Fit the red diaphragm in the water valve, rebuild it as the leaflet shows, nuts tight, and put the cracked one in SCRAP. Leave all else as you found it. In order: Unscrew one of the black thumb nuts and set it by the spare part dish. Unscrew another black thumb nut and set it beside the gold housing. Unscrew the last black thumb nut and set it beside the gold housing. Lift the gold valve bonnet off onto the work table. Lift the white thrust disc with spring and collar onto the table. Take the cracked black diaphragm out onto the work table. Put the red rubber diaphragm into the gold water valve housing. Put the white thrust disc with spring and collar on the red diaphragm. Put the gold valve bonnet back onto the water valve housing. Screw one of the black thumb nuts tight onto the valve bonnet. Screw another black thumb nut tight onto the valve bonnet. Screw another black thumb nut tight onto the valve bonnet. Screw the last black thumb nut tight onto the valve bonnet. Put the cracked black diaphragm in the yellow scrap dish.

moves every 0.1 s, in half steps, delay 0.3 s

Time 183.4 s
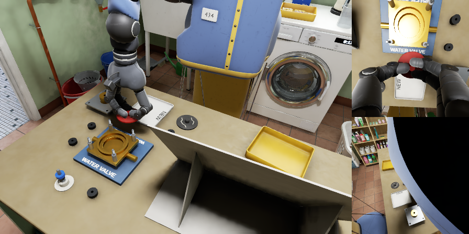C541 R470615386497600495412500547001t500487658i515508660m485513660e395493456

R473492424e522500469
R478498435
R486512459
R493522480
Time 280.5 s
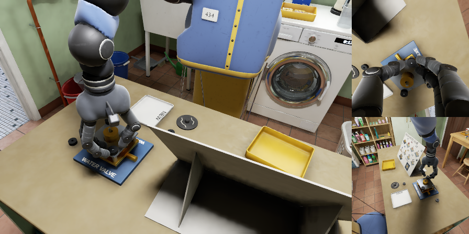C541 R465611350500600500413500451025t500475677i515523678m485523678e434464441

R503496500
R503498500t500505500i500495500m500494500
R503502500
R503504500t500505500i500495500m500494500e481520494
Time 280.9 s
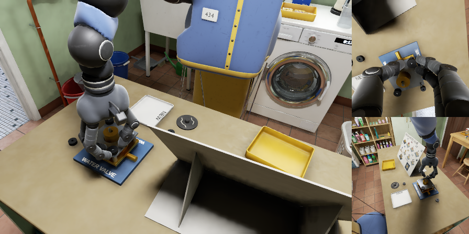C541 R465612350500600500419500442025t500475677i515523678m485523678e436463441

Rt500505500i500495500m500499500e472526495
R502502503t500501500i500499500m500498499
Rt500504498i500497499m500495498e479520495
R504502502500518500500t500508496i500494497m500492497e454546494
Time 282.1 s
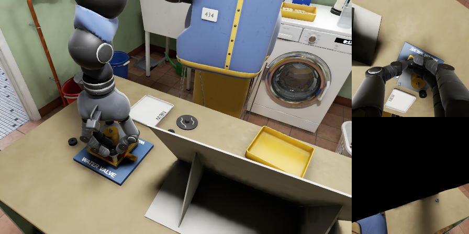C541 R465612350500600499402500520013t500482676i515517677m485517678e415483439

R501500502501600502500
R501502502498594501500e488524494
R501500502498590501500e498510494
R501500502501590502500
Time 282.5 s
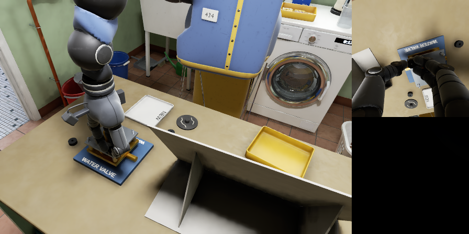C541 R465612349500600500442500582013t500482676i515517677m485517678e412490438

R501502502500594500500e490526493
R500502503500598500500
R500500503500600500500
R501500504501602502500e487530495
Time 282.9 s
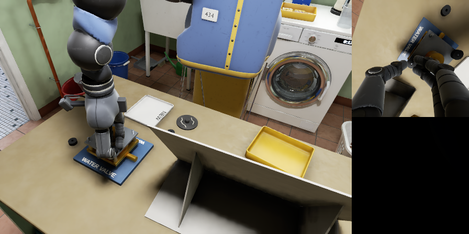C541 R464612349499600500507500600013t500482676i515517677m485517678e410493438

R501502504501600502500
R502500503500598500500e488528496
R503500505500596500500
R503502505500598500500
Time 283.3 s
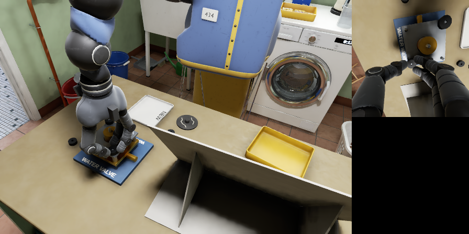C541 R464612349500600500573500568012t500482676i515517677m485517678e407498437

R503502505500596500500e489526495
R503500505500596500500
R503500505500598500500
R505502504502594499500e492526496
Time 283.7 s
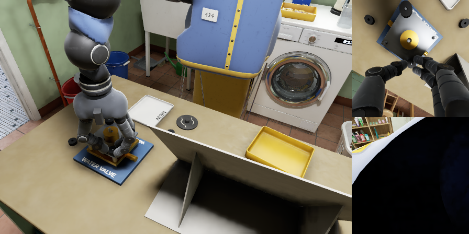C541 R464612350500600500600500503012t500482676i515517677m485517678e404504437

R505502504502592499500e499508498
R505500504501590502500e506488501
R505500504501592502500
R507500503500594500500e493518497
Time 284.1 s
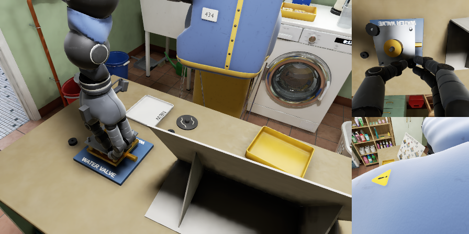C541 R464612350501600500578499437012t500482676i515517677m485517678e402508437

R507502503500596500500
R507500503500596500500e493520497
R506500501500586500500
R506500501498550501500
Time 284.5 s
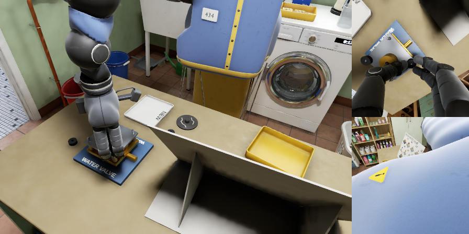C541 R464612350501600500528500404012t500482676i515517677m485517678e402507437

hold
hold
R504498502t500509497m500493498e503492500
R504496502t500504499i500497499m500497499e507484500
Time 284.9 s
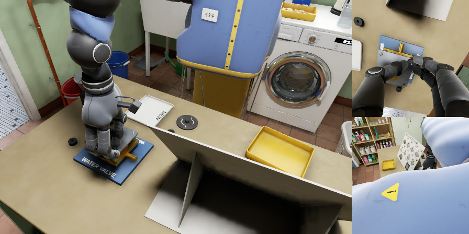C541 R464612351501600499471499404012t500482676i515517677m485517678e401510437

R504492502t500499500i500501500m500501500e508478501
R504488502500494500500t500498500i500502500m500502500e510476503
R503486500500460500500t500497500i500503500m500502500e508478504
R500488503500424500500t500496500i500504500m500503500e507482503
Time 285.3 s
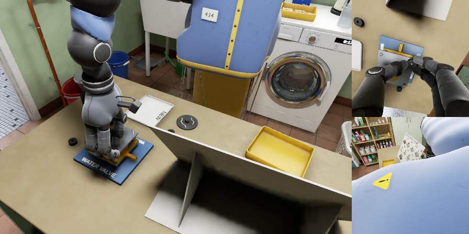C541 R465612351500600499471500404013t500482676i515517678m485517678e401508437

R498492501500406500500t500496500i500504500m500504500e507482503
R500494500500404500500e508482501
R500494500500404500500t500498500i500502500m500503500
R502496499500404500500e510482500
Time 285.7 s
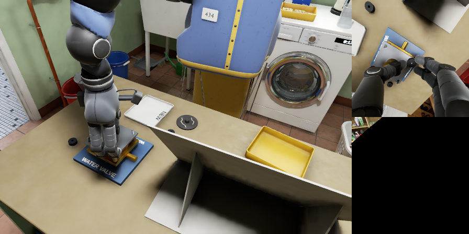C541 R464610351501600500509500400020t500478676i515520678m485520678e403503438

R500496500500404500500
R502496499500406500500t500499501e514480500
R502498499500406500500
R502496499500404500500e514478500
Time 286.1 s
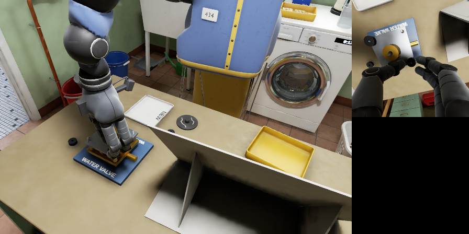C541 R464610350501600500573500431025t500476676i515523678m485523678e405498439

R502496499500404500500
R502498499500404500500
R504498499500410500500
R503496500500414500500
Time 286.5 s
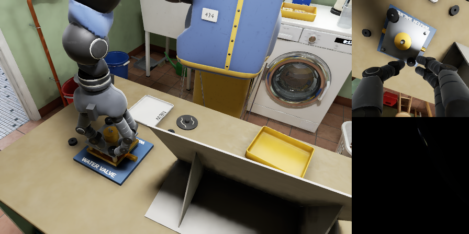C541 R464610350500600501600500496026t500475677i515523678m485524678e409493439

R504496499500412500500
R504498499500408500500
R504496499500402500500
R504496499499400498500e518476502
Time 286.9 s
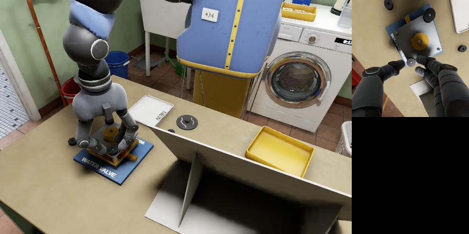C541 R464610350500600501580499560026t500475677i515523678m485524678e411489439

R506498501499400498500
R504496502498400501500
R504496502498400501500e523474501
R506496501500400500500
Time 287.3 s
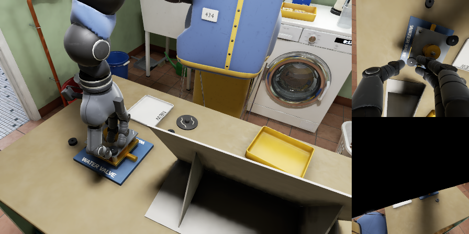C541 R464610349500600501519499598026t500475677i515523678m485524678e415484439

R505498504500402500500
R505498504500400500500e523474501
R504496502499400498500
R504496502499400498500e526474502
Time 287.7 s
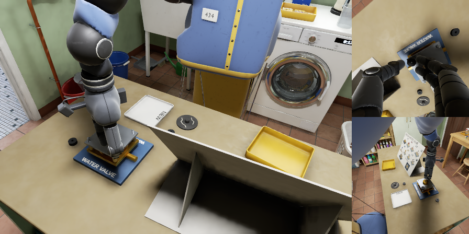C541 R465610349499600500447499585026t500475677i515523678m485524678e420477440

R502496503500400500500
R503496505500402500500
R503500505500398500500
R501506504500396500500e532478497
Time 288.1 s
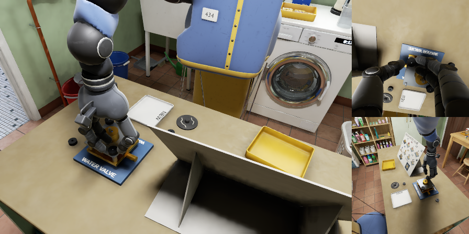C541 R465610349500600499403500526026t500475677i515523678m485524678e426471441

R502508503500414500500
R501508502500452500500e503506493
R501510502e484520492
hold
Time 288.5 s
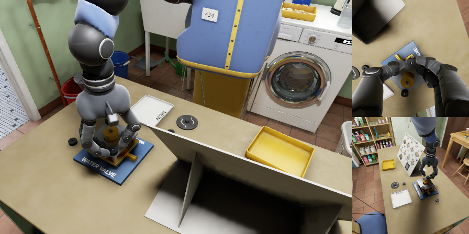C541 R465611350500600499412500453026t500475677i515523678m485524678e433465441

hold
hold
hold
hold
